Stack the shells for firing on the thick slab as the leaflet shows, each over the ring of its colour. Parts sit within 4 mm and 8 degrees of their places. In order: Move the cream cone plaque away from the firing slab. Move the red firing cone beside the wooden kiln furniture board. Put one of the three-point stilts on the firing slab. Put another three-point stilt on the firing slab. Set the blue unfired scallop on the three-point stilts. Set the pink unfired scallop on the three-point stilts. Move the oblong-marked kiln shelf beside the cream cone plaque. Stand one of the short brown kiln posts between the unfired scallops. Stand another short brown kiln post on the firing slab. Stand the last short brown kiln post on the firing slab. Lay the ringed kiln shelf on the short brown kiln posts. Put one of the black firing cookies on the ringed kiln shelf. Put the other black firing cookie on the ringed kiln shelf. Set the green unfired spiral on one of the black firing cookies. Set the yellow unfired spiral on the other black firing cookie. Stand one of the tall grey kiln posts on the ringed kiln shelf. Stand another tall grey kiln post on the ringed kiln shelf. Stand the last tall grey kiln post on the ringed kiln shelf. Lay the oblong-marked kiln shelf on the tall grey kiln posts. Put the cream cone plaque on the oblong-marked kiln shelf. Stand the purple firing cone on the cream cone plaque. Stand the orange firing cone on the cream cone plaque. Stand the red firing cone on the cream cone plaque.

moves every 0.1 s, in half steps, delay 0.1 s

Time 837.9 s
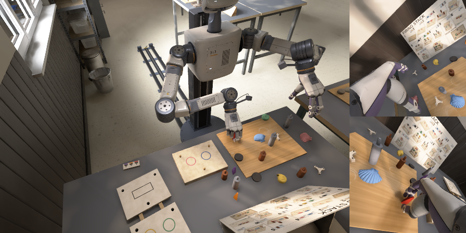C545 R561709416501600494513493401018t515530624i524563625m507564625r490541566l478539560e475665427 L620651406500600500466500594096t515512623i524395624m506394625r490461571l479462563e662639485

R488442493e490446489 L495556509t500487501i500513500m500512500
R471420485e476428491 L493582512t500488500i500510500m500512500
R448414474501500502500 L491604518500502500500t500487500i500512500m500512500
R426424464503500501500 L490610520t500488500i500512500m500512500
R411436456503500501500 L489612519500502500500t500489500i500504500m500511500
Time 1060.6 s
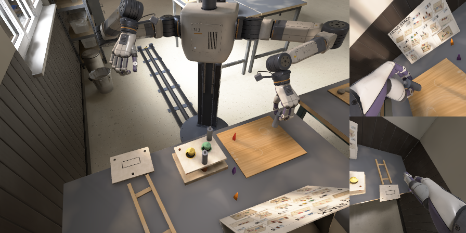C545 R448608429500600500461500408000t565595580i523581605m505584611r487579606l468569591e406601503 L597660405499600500466499594018t515469624i524436625m506435625r490457556l478458551e663607467

L383486482
L380496484e401464403
L380498484
L382496485
L382498485
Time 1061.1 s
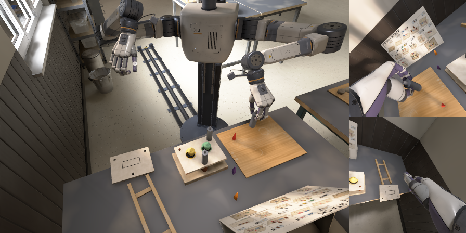C545 R448608429500600500461500408000t565595580i523581605m505584611r487579606l468569591e406601503 L569655401500600501466499594018t515469624i524436625m506435625r489457556l478458551e641598443

L380498486
L382498485e384488451
L382498485e382488461
L380496486498500501500e379494469
L380498486e381500477
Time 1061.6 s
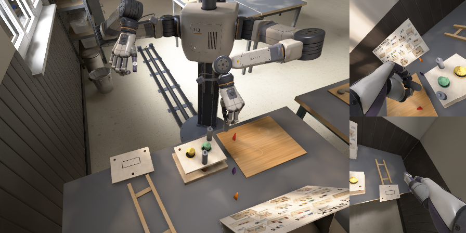C545 R448608429500600500461500408000t565595580i523581605m505584611r487579606l468569591e406601503 L539655397500600501466499594018t515469624i524436625m506435625r489457556l478458551e613595429

L380498486
L382498485
L382498485
L385510486e383512509
L392530487e390524515
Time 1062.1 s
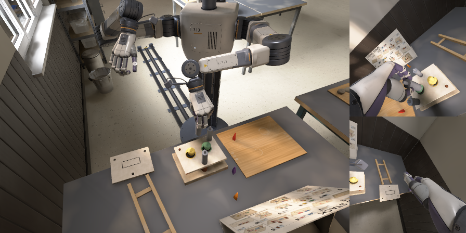C545 R448608429500600500461500408000t565595580i523581605m505584611r487579606l468569591e406601503 L508655394500600501466499594018t515469624i524436625m506435625r489457556l478458551e582596426

L413556488e408540515
L440584491e433552512
L471588494e461550507
L490574498e484538503
L499544498
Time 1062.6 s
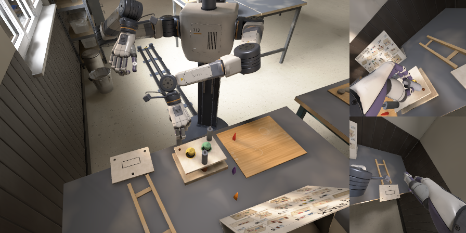C545 R447608429500600500461500408000t565595580i523581605m505584611r487579606l468569591e406601503 L489670391500600501466499594018t515469624i524436625m506435625r489457556l478458551e561606429

L500518500
L500504500
hold
hold
hold
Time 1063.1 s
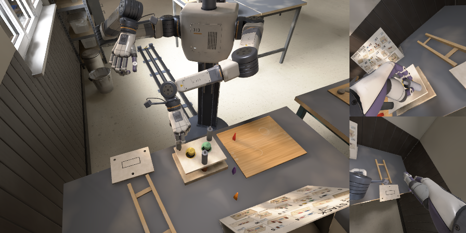C545 R447608429500600500461500408000t565595580i523581605m505584611r487579606l468569591e406601503 L488675391499600500466500594018t515469624i524436625m506435625r489457556l478458551e561609429

hold
L501504502501500497500
L501508502500500496500
L501514502500500496500m500510496
L500516500500500496500
L500518500
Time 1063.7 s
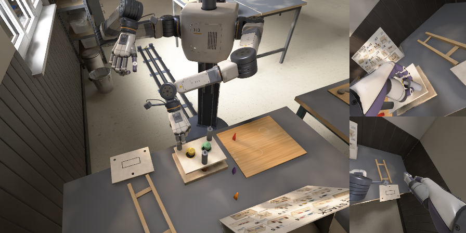C545 R447608429500600500461500408000t565595580i523581605m505584611r487579606l468569591e406601503 L489677391502600501466500594018t515469624i524436625m506435625r489457556l478458551e560610430

L500516500
L500510500
L500504500t502487496i498507498m499507497
Lt501495499i499502499m500503499
Lt500501500i500499500m500499500
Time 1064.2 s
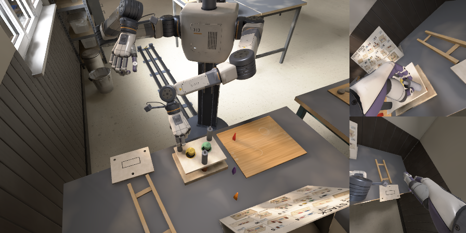C545 R448608429500600500461500408000t565595580i523581605m505584611r487579606l468569591e406601503 L489680391503600501466500594019t515469624i524436625m506436625r489457556l478458551e559612430

Lt500503500i501497500m501496500
Lt500505500i501495500m500495500
Lt500508500i500493500m500493500r500502504l501502502
Lt500506500m500496500r500501503l500501503
Li499497500m500498500r500502507l501502506
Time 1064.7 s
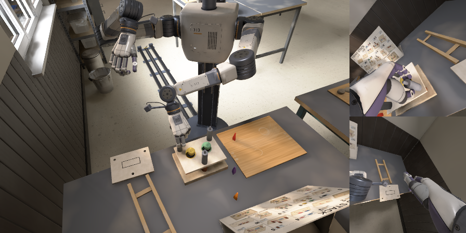C545 R447608429500600500461500408000t565595580i523581605m505584611r487579606l468569591e406601503 L489680391503600501466500594032t515476624i524430625m507429625r490458557l478459552e559612430

Lr500500504
Lr500501503l501500502
Lr500500502l500500502
Lr500500502
hold
Lr500500502l501500501
L500492500l501500501
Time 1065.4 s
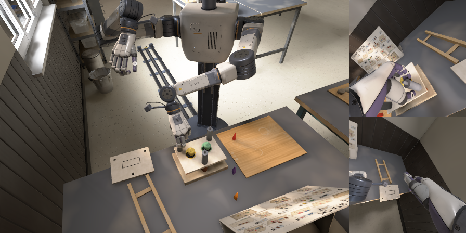C545 R447608429500600500461500408000t565595580i523581605m505584611r487579606l468569591e406601503 L489680391503600501466500594035t515478624i524428625m507428625r490459564l478461558e559612430

L500478500
L500454500r500501501
L500432500
L500416500e504452500
L500416500e505452502
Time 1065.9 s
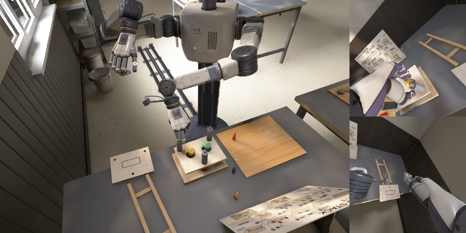C545 R447608429500600500461500408000t565595580i523581605m505584611r487579606l468569591e406601503 L489670391503600501466500594035t515478624i524428625m507428625r490460566l479461559e560608430

L500426500e504458503
L500444500e504470503
L500466500
hold
hold
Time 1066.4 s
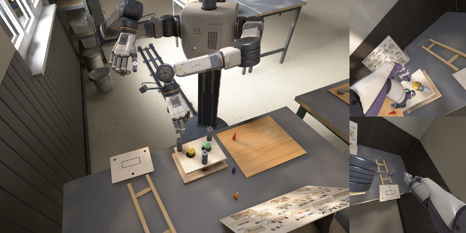C545 R447608429500600500461500408000t565595580i523581605m505584611r487579606l468569591e406601503 L489655391503600501466500594035t515478624i524428625m507428625r490460566l479461559e561599430

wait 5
L500502500
hold
hold
hold
R500504500 L500504500
R500518500e502518499 L500516500e500516500
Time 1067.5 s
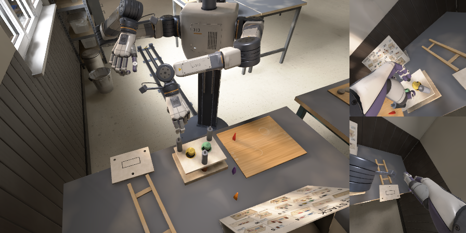C545 R447608429500600500461500408000t565595580i523581605m505584611r487579606l468569591e406601503 L489656391503600501466500594035t515478624i524428625m507428625r490460566l479461559e561599430

R500536500e501538497 L500534500e500534500
R500550500e500548500 L500550500e500546500
R499552498e498548501 L499554498e500550500
R500552500e499548503 L500552500e500550500
R500542500e502544499 L500542500e500544500
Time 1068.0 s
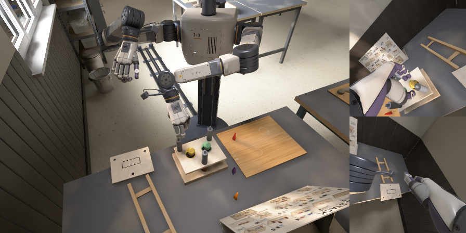C545 R448617429500600500461500408000t565595580i523581605m505584611r487579606l468569591e406610503 L489665391503600501466500594035t515478624i524428625m507428625r490460566l479461559e561607430

R500526500e503532496 L500524500e501530502
hold
hold
R501498502
hold
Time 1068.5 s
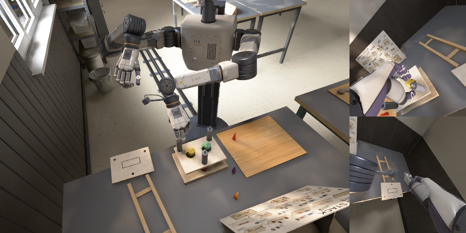C545 R447623428500600500461500408000t565595580i523581605m505584611r487579606l468569591e407616503 L489670391503600501466500594035t515478624i524428625m507428625r490460566l479461559e561613430

hold
L500498500
L500492500
hold
hold
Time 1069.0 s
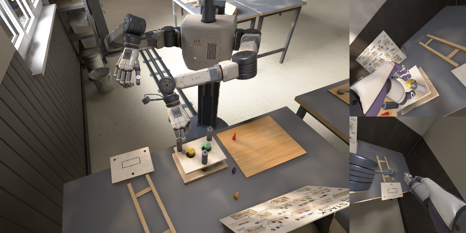C545 R448623429500600500461500408000t565595580i523581605m505584611r487579606l468569591e407616503 L489669391503600501466500594035t515478624i524428625m507428625r490460566l479461559e561613430

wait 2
Lt500504501i500495502m499504498
Lt500514502i498484502m498517487
Lt500525501i496474501m499528467
Lt500529498i495474497m500523458
Lt500522497i494482496m501511464
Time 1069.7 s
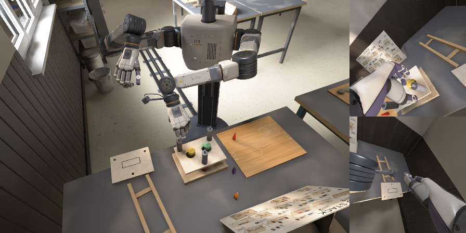C545 R448623429500600500461500408000t565595580i523581605m505584611r487579606l468569591e407616503 L489669391503600501466500594052t515496626i521407627m505451603r490460566l479461559e561613430

Li495491497m501503484
Lm501501494
Lm500500497
R499504498
R491516491 Lm500499498
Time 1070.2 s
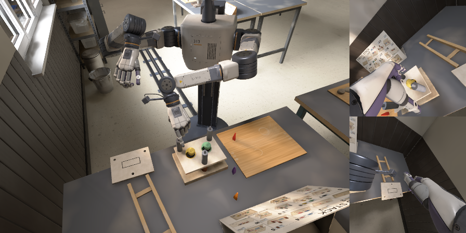C545 R448623429500600500461500408000t565595580i523581605m505584611r487579606l468569591e407616503 L489669391503600501466500594072t515512623i515394624m506457576r490460566l479461559e561613430

R481534483496502502500
R469558473494502505500
R461578463491500509500
R453588458491500509500
R450592455490502507500 L500500500
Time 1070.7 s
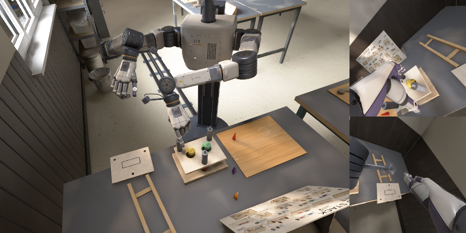C545 R441635422496600496461494408000t565595580i523581605m505584611r487579606l468569591e405622505 L489669391503600501466500594073t515513623i515394624m506456575r490460566l479461559e561613430

R452592454488502508500
R453594456489500510500e492536521 L498500501501500502500t500494502i500506502
R453592456489500510500 L487504502497500508500t500488502i500512502
R453592456488502508500 L473508504494500516500
R453594456488502508500 L452516507490502527500t500488500i500512500
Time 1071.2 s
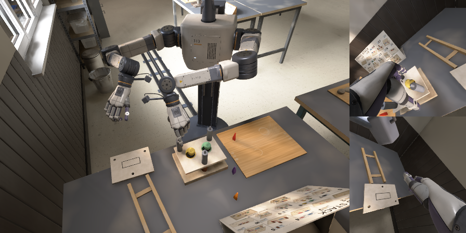C545 R428659411488598487461484409000t565595580i523581605m505584611r487579606l468569591e403632510 L487669392499600499466500594060t515505625i515403626m506456575r490460566l479461559e561613430

R453592456489502510500 L436520506488504535500t500491499i500510499
R452592454489500510500 L423524506484504541500t500491500i500510500
R452592454488500508500e508532494 L416530504483504543500t500489500i500512500
R453592456488502508500e505516497 L418548504481504549500t500489500i500506500e491570500
R453590456489502510500e516540483 L426566502483504548500i500505500e496598502
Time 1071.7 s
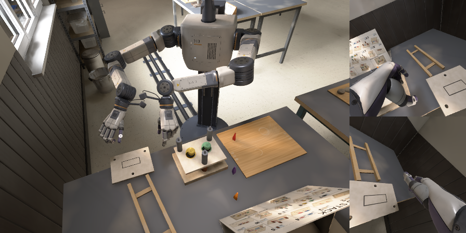C545 R416682399481596479462473412000t565595580i523581605m505584611r487579606l468569591e404642510 L468675393468594488469501595037t515489625i515419626m506456575r490460566l479461559e559620430

R454592453487502510500e522554481 L439584502488502535500t500498500i500503500e489618514
R456592454487502510500 L456592501t500503500i500501500e472606524
R457588461488502508500 L474598501t500497499i500506499m500500499r500500499e476592529
R462586467492500506500 L489592501t500498500i500501500m500500499r501500500e488576526
R475572476 L500576500501500502500t500493499i500506499r500500499
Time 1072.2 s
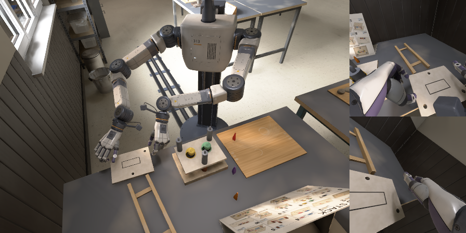C545 R404705389474592471463462415000t565595580i523581605m505584611r487579606l468569591e410653505 L456697393450585483470502595029t515484624i515425625m506456574r490460566l479461559e554644434

R489552485496500502500 L502550499t500500501i500498500m500500501r500500501
R497526493 L502526499t500501500m500500501
R499510498
hold
hold
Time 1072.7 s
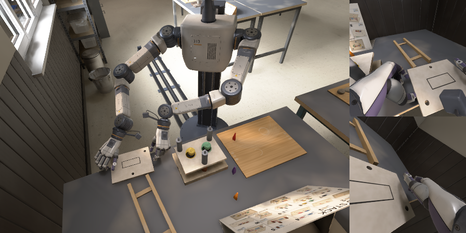C545 R401714386473591469464460416000t565595580i523581605m505584611r487579606l468569591e414659502 L456706393450585483470501595028t515483624i515424625m506456575r490460566l479461559e554653437

R500498500 L500500500
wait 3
R499516498 L500518500
R498532496 L500536500
R498544496 L498546501
R499538498 L497540499
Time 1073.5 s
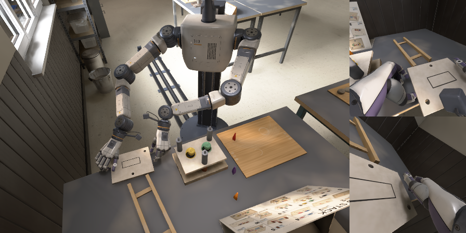C545 R401717386473591469464460416000t565595580i523581605m505584611r487579606l468569591e415660501 L456709393450585483470501595028t515483624i515424625m506456575r490460566l479461559e553654438

R505526502 L493524499e488522517
R511508504 L490510498e487516515
R514502507 L487502495e484508512
R513502505 L487502495
R507502501m500500501 L489502496
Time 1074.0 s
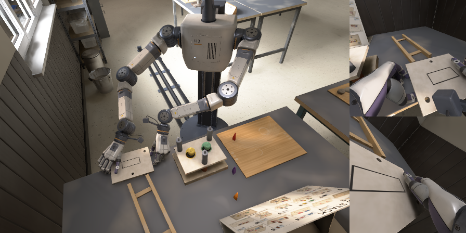C545 R403722386472591469464460416000t565595580i523581605m505584611r487579606l468569591e417663501 L454715392450585483470501595029t514484624i515424625m506456575r490460567l479461559e550659441

R508502498i501498499 L493502499i500499501
Ri501497498 Lt503499501
Ri501496498 Lt504499501
Rm500499501
R508502498i501495498 L493504499t505500500
R512502501 L490504498
R513502500i501494498 L489504496t506500500
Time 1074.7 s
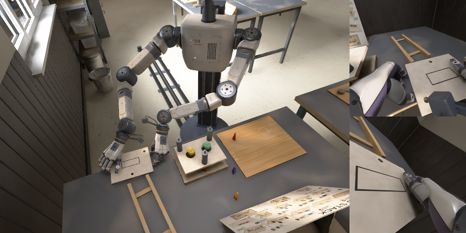C545 R403722386472591469463460416000t565595580i522583606m505585611r487579606l468569591e417663501 L453714392450585483470501595029t513483624i514423626m506456575r490460567l479461559e549659442

Li501500500
Ri502493497m500498500 Lt507499501
Lt508499501
Ri502493497
R514500498i502493497m500498500 L489502501t509499501i502500500
R514492498i502492497 L489494501t509499500
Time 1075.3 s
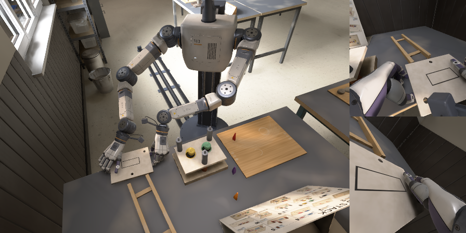C545 R403722387472591470462460416000t565595580i523582605m505585611r487579606l468569591e417663501 L453714392450585484470501595029t512484624i514423626m506456575r490460567l479461559e549658442

R514480498m500497500 L489482501t510499500
R514454498i501492496m500498500e485476505 L489454501
R517428499i501492496m500501500e478464506 L490426502496500502500t511499501
R517408499 L492406502
R518402500 L492398502t512500500
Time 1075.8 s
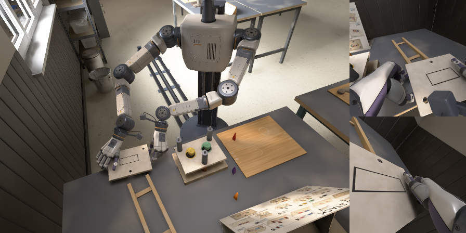C545 R402713387472591470462461416000t565595580i523581605m505583611r487579606l468569591e414659502 L453706392450585483470502595028t512483624i515423625m506456575r490460567l479461559e550655440

R517396499 L489392501t513499500e500448482
R521396497 L495396503e500446482
R532398498 L505398502t514500500e509436478
R548400499 L521400503e525432473
R571416500 L546416503t514500500e547444469
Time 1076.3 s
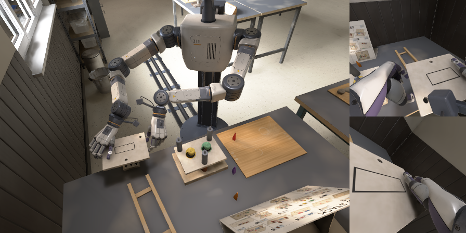C545 R404689387473591470461461416000t565595580i523581605m505584611r487579606l468569591e409649503 L455682392450585483470502595029t513483624i515423625m506456575r490460567l479461559e553644435

R590434497497492504500 L563434503501498502500t515499500
R607456496 L579456503i501501500
R614472497499492503500e517498470 L586472504
R616482498498492501500e521500466 L588484505498496501500
R619486499e525502464 L590488504t514499500
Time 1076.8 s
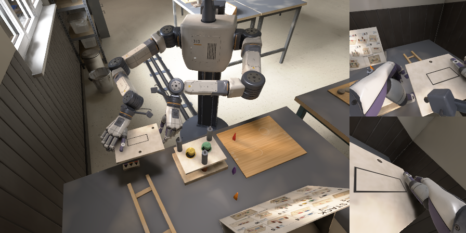C545 R424678386473591470463461416000t565595580i523581605m505584611r487579606l468569591e411646499 L474670392450585483469501595029t515484624i515424625m506456575r490460567l479461559e571636427

R618488502497492504500 L590488504e585510493
R616488502499490503500 L590488504501498502500e585510497
R617488500i501493497 L590488504501496502500t514498500i501500500e587502501
R617486500 L590486504
R618486502496492502500 L592486503498496501500
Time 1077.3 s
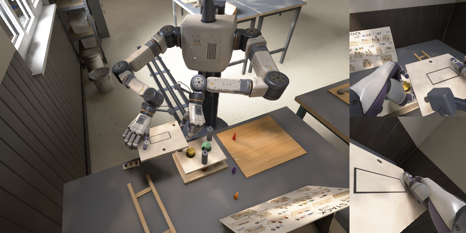C545 R448676385473591469464461415000t565595580i523581605m505584611r487579606l468569591e418647489 L498669393451585482467501594029t515484624i515424625m506456575r490460567l479461559e594638425

R618486502 L592488503
R616486502497490504500e553500453 L589490502499496503500e588494518
R616488502e555498452 L589490502499496503500e587490525
R614492503i502493498e558500455 L588492503e585492530
R613502504498492501500e562506457 L586500504498496501500e581498535
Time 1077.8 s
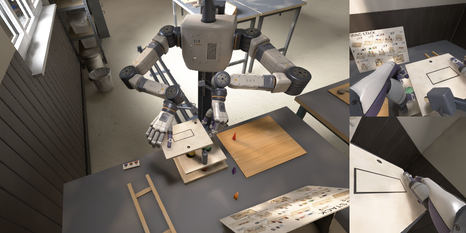C545 R473675385474591468466460415000t565595580i523581605m505584611r487579606l468569591e430649478 L523668394451585480465502594029t515484624i515424625m506456575r490460567l479461559e618637430

R588512505 L563510501i501499500
R563520506 L538520500
R536514505i501492497 L509514500t513498500
hold
L491494500i501500500
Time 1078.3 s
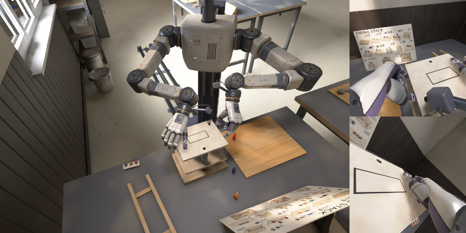C545 R486679384474591468467461414000t565595580i524581605m505584611r487579606l468569591e440652472 L536671394452585480464502593029t515483624i515423625m506456575r490460567l479461559e632638437

Lt513498499
Ri500492496 L493494499
hold
hold
R520504506496494500500 L495502503497500499500t513498500
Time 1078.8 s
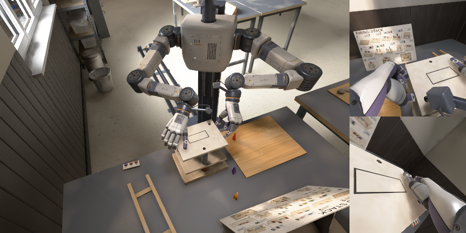C545 R486679384474591468467461414000t565595580i523580605m505584611r487579606l468569591e440652472 L536671394452585480464502593029t515483624i515423625m506456575r490460567l479461559e633638437

R524512509493494499500 L497510504495500498500
R524520509 L497516504
R520520506 L496518500
R518520505i502493497 L493518499
R516516506 L493518499
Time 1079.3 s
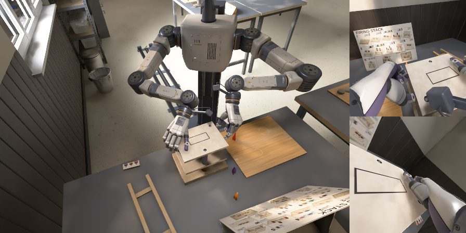C545 R487684385475591466466459415000t565595580i523580605m505584611r487579606l468569591e440655473 L537676395453586479465504593029t516483624i515423625m506456575r490460567l479461559e633640437

R516508506 L491508500
hold
Lt512498501i500501501
hold
Ri501494497
R512498503 L494498501t512498500
